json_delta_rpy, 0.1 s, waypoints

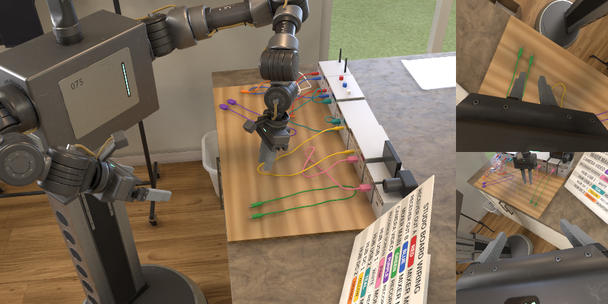R 433 -143 358, 5 75 -66, 100 -6 0, 110. L 457 243 166, -11 -19 -98, -86 50 0, 27. Base. Camera 1078 -602 1028, -52 59 -62, 77 63 -6

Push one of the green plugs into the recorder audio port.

{"right": {"position": {"x": 0.5, "y": 0.1, "z": -0.2}, "rotation": {"roll": 0.1, "pitch": 0.1, "yaw": -0.5}}, "left": {"position": {"x": 2.6, "y": -3.7, "z": -53.7}}, "base": {"forward": 0.9, "left": 0.1, "turn_left": 0.0}}
